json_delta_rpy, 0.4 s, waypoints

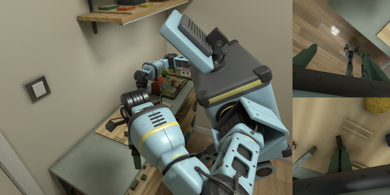R 469 -262 37, 0 -1 -100, 96 28 0, 3. L 408 301 244, -1 0 -100, 0 -100 0, 110. Base. Camera 330 702 741, 10 -82 -56, -100 -9 -4

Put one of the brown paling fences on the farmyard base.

{"right": {"position": {"x": -3.3, "y": -5.4, "z": 24.0}, "rotation": {"roll": 0.0, "pitch": 0.1, "yaw": 0.5}, "grip": 0.00}, "left": {"position": {"x": 0.1, "y": 0.0, "z": -0.1}}, "base": {"forward": 0.1, "left": 0.1, "turn_left": 0.0}}
